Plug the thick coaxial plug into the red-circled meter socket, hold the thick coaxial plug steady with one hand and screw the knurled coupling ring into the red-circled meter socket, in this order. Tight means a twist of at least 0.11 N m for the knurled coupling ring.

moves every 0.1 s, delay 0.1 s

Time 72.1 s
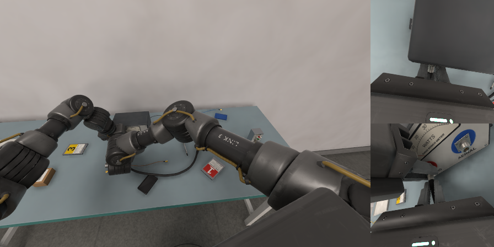C543 R420642361462551577586550509011e498572329 L420644369506596526599491512019e398576293 E478543

R501501503 L499499499497500528500
L500499500498500518500
hold
hold
hold
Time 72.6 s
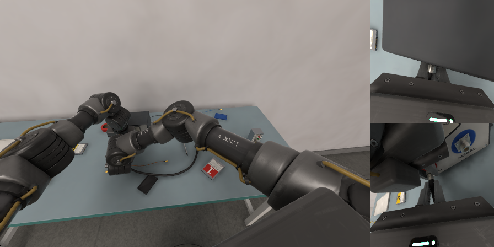C543 R420642361462551578586550509011e498572329 L419644369474594523596524511019e413571299 E478543

L501499499500500500510
hold
hold
hold
hold
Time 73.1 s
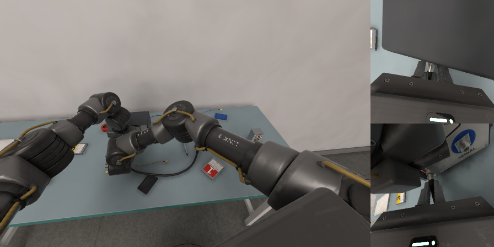C543 R420642361462551578586550509011e498572329 L419644369474594523596524511029e413571299 E478543

hold
L501501501500500493500
L502501501502500481500
L502501501503500468500
L501501501505500459500
